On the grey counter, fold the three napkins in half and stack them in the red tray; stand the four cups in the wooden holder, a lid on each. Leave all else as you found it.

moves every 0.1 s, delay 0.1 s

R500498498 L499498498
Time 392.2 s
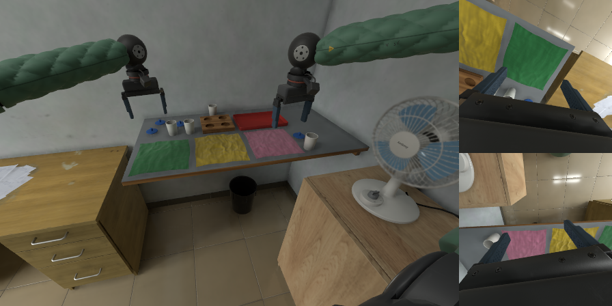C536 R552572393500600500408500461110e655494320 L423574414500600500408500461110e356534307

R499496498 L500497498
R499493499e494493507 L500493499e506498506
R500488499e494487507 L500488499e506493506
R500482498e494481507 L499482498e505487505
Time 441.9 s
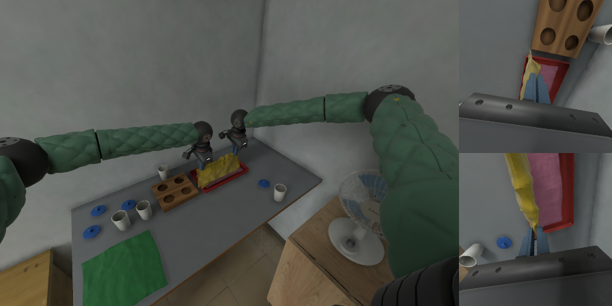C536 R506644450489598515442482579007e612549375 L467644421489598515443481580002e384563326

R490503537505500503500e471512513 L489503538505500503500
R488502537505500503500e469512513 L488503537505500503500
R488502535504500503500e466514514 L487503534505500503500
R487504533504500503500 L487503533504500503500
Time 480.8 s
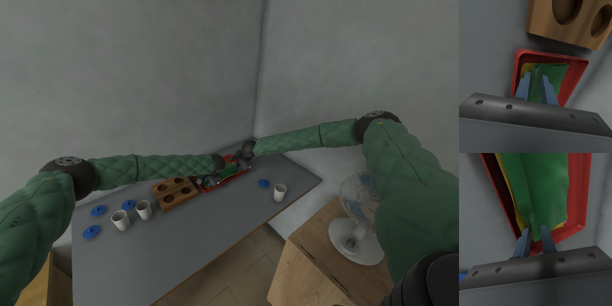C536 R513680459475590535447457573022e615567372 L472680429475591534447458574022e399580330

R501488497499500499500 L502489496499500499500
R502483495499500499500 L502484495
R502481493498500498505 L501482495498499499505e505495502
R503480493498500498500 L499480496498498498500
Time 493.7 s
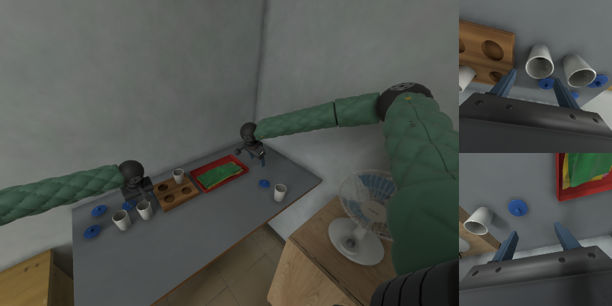C536 R539652442528594521441499581074e622546370 L404665384485597521419500441076e333580278

L499516498
L499517498
L499517498
L499515498
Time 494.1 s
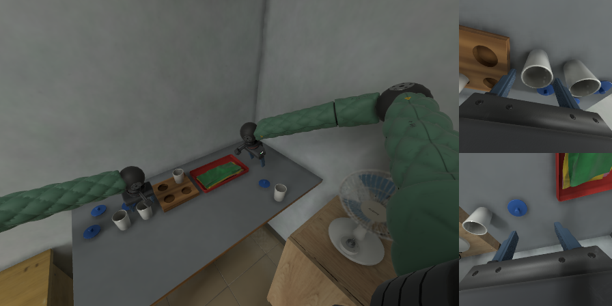C536 R538652441528594521441499581074e622546370 L403672383485597521419500441076e333584278

L499510498
L500505499
hold
hold
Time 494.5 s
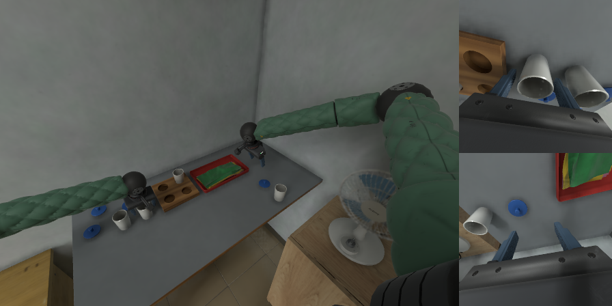C536 R538652442528594521441499581074e622546370 L403676384485597521419500441076e334586278

hold
L499498498500500500497
hold
hold
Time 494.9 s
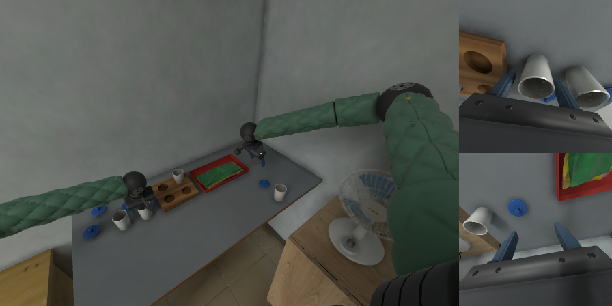C536 R538652441528594521441499581074e622546370 L403676383485597521419500441073e334586278

L500499499500500500497
hold
L500499498500500500497
L500498498
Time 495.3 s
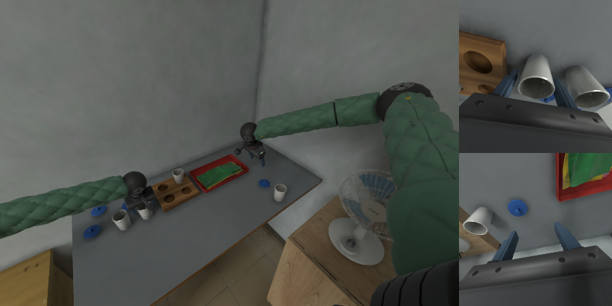C536 R538652442528594521441499581074e622546370 L403676383485597520419500441067e334586278

L500498499501500500497
hold
L499499498500500500497
hold
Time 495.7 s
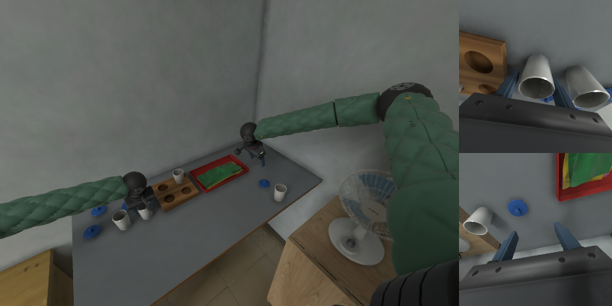C536 R538652442528594521441499581074e622546370 L403676383485597521419500441061e334586278

L499499499500500500497
hold
L500499499500500500497
hold
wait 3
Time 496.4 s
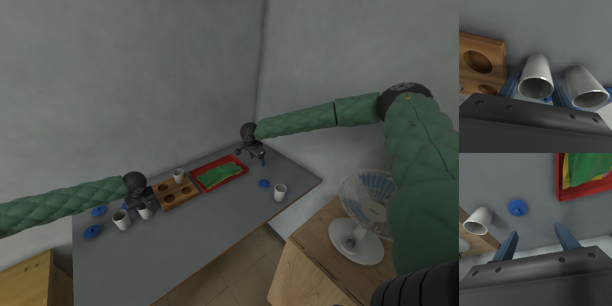C536 R538652442528594521441499581074e622546370 L403676384484597521419499441057e334586278

L500493498
L500488498e502495505
L499483499e501493504
L499482499e501493504
L500483500
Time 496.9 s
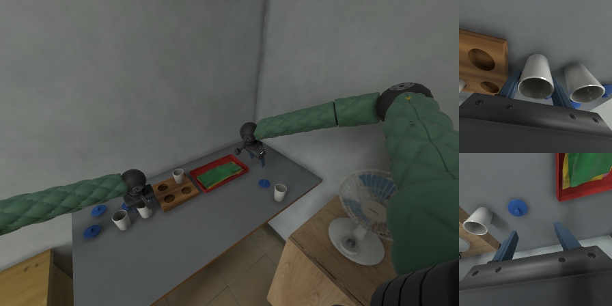C536 R538652441528594521441499581074e622546370 L403672383484597521419500441057e333583278

L501486504
L503488514
L505489525
L507490533
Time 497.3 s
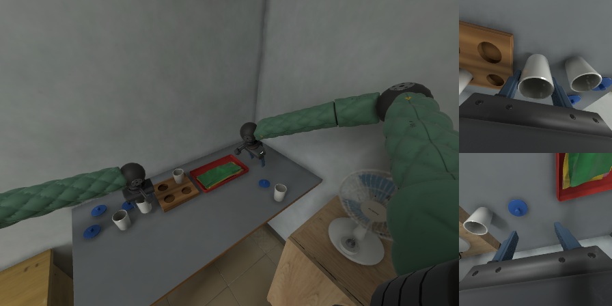C536 R538652442528594521441499581074e622546370 L404666388485597521419500441057e336581283

L508491538e525500532
L507494537e525501530
L506497534e526504529
L506499533e527506528
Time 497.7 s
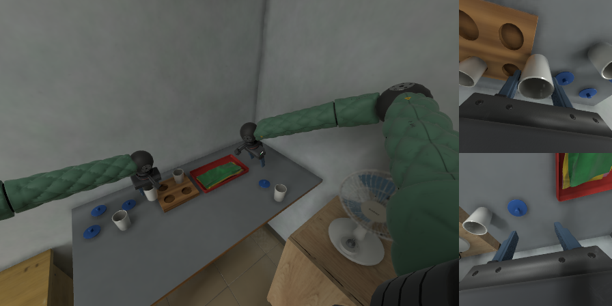C536 R538653441528594521441499581074e622546369 L407664404485597520419499441057e344581293

L507500535e530507529
L507502533e531509528
L506503527e528508524
L503503517
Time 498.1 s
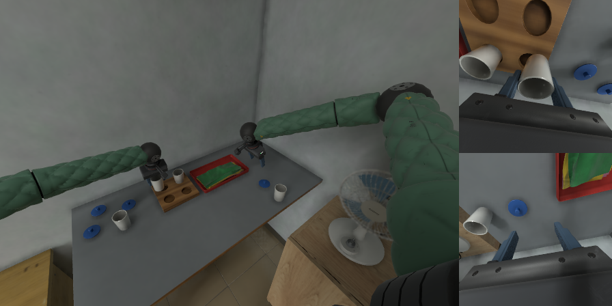C536 R538652441528594521441499581074e622546369 L410666419485597520419499441057e354582303

L501503508
L499504501
L500504498
hold
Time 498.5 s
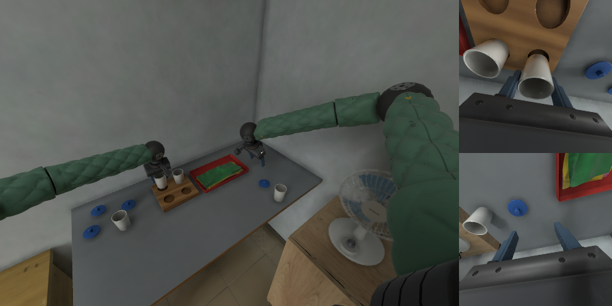C536 R538652441528594521441499581074e622545369 L411668422485597520419500441057e356583304

hold
hold
L499502499
L499506499
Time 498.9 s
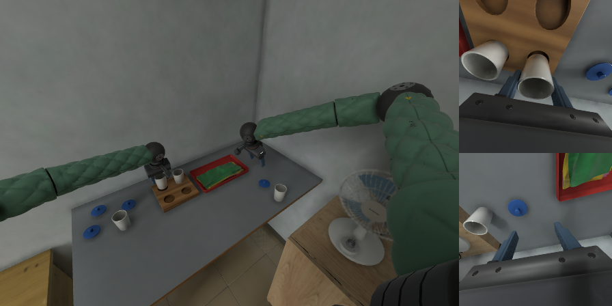C536 R538652441528594521441499581074e622546369 L411669423485597521419500441057e356584304

L499508498
L500507498
L500506498
L500505499
